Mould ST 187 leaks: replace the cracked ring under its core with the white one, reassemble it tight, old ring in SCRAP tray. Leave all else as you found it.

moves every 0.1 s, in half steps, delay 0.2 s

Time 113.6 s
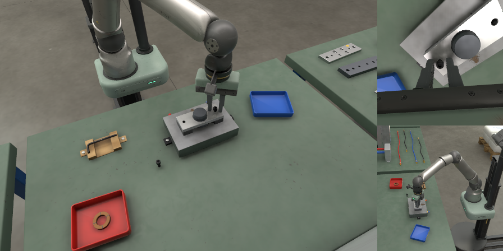C551 R518627371500600500402500519012e446547422

hold
R500500500500522500500
R500500500500562500500
R500502500500592500500
R500502500500608500500
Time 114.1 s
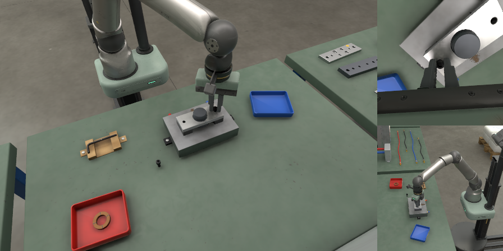C551 R517627371500600500405500532012e447546423

R500502500500614500500
R501500498500616500500
R501500498500618500500
R501500498500618500500
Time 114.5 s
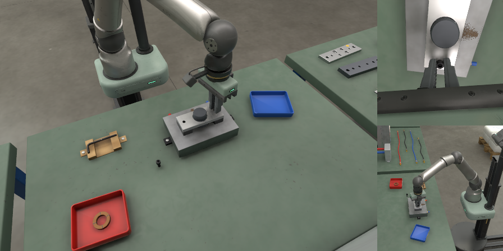C551 R517627371500600500459500591012e451545427

R501500498500618500500
R501500498500618500500
R501500498500616500500
R500500497500616500500
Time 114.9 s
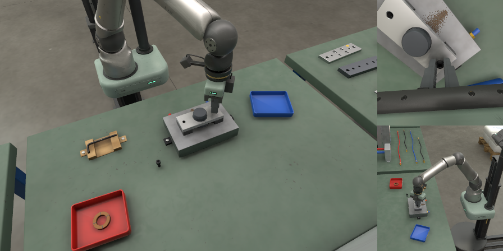C551 R517627371500600500546500589012e454545431

R500500497500618500500
R500500497500618500500
R500500497500618500500
R500500497500618500500
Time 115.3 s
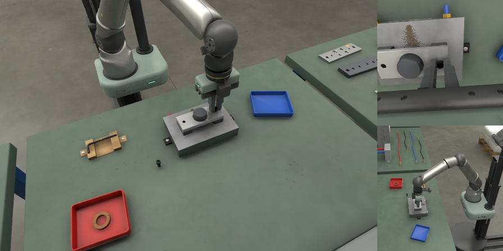C551 R518627371500600501598500520012e458545434

R500500497499618502500
R500500497499616502500
R500500497499612502500
R500500497500606500500
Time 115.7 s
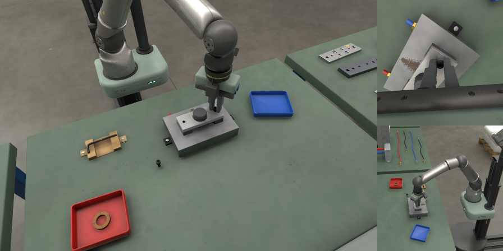C551 R518627371500600501577500436012e462546438

R498500499500578500510
R498500499499536502509
hold
hold
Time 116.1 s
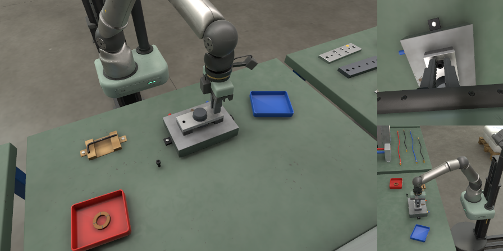C551 R517627371500600501521501402021e464546440

R500500500500476500500
R500500500500438500500
R500500500501408498500
R500500500501390498500
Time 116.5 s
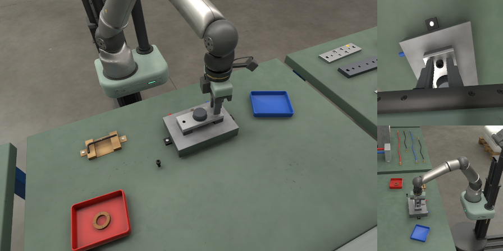C551 R518627371500600500533500406021e463546439

R498500499500384500500
R500500500500384500500
R500500500500382500500
R500500500500382500500
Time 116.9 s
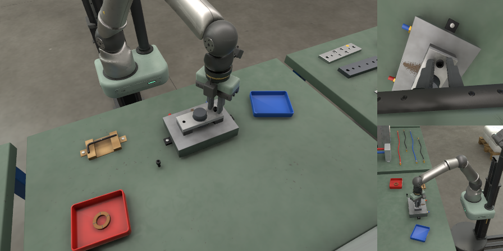C551 R517627371500600500592500460021e459545436

R500500500500384500500
R500500500500384500500
R500500500500382500500
R500500500501382498500
